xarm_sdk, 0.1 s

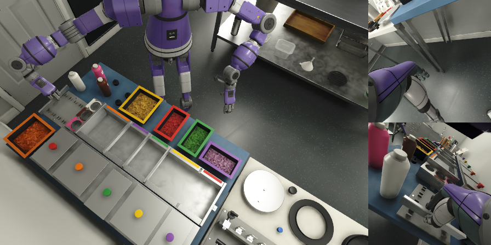R 165 -643 901, -1 0 -100, 72 70 -1, 2, tips 15 38 124, 24 55 126, 7 56 125, -10 42 56. L 273 279 750, -25 0 -97, -97 1 25, 96, tips 15 12 123, 21 -106 124, 4 -106 125, -13 -107 122. Base. Camera 921 -136 1894, -43 11 -89, 19 98 3
right.set_servo_cartesian([165.1, -642.7, 901.3, -179.6, -0.3, 134.3])
right.set_gripper_position(22)
right.move_thumb(15.0, 37.8, 124.3)
right.move_index(24.3, 54.9, 125.6)
right.move_middle(6.5, 55.6, 125.3)
right.move_ring(-10.0, 42.4, 55.7)
left.set_servo_cartesian([273.5, 278.8, 750.5, 165.7, -0.1, -90.3])
left.set_gripper_position(850)
left.move_thumb(15.1, 12.0, 123.1)
left.move_index(21.1, -105.7, 124.2)
left.move_middle(4.0, -106.2, 125.3)
left.move_ring(-12.5, -106.9, 121.5)
base.move(0.0, 0.0, 0.0)

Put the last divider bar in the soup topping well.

right.set_servo_cartesian([172.5, -635.4, 949.6, -179.7, -0.3, 134.4])
right.set_gripper_position(0)
right.move_thumb(18.0, 60.9, 114.8)
right.move_index(21.3, 42.9, 120.6)
right.move_middle(5.4, 45.7, 120.4)
right.move_ring(-9.9, 42.0, 56.4)
left.set_servo_cartesian([273.2, 278.9, 750.3, 165.7, -0.1, -90.3])
base.move(0.0, 0.1, 0.0)
